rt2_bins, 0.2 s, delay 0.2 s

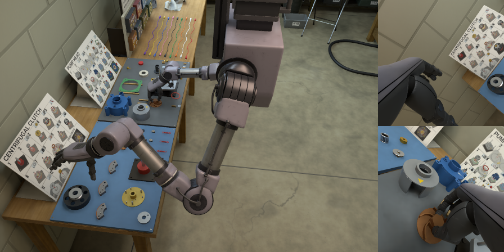R 454 -404 34, 0 0 -100, 98 20 1, 9, tips 14 29 124, 22 63 125, 5 44 64, -12 41 57, -27 39 52. L 522 387 388, 26 20 -94, -95 24 -21, 96, tips 15 12 123, 26 -105 124, 5 -106 125, -16 -106 122, -40 -102 103. Base. Camera 83 973 1213, 9 -71 -70, -99 -13 0

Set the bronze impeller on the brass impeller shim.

0 128 128 164 127 129 129 255 128 128 128 128 128 128 128 128 128 128 128 128 128 129 127 128 128 128 128 128 128 0 128 128 128 128 128 128 128 128 128 128 128 128 128 128 128 128 128 128
